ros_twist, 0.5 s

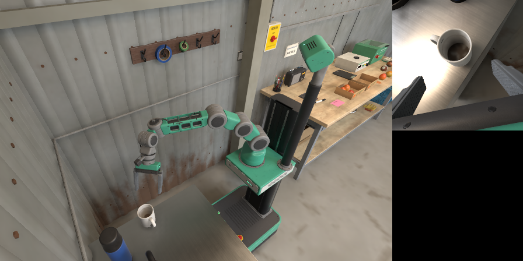R 702 -100 169, 30 33 -89, 71 -70 -2, 110. Camera 856 561 1075, -43 -64 -64, -82 57 -1

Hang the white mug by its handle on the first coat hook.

twist: {linear: {x: 0.043, y: 0.045, z: -0.052}, angular: {x: 0.02, y: -0.05, z: 0.16}}
gripper: {position: 0.110}
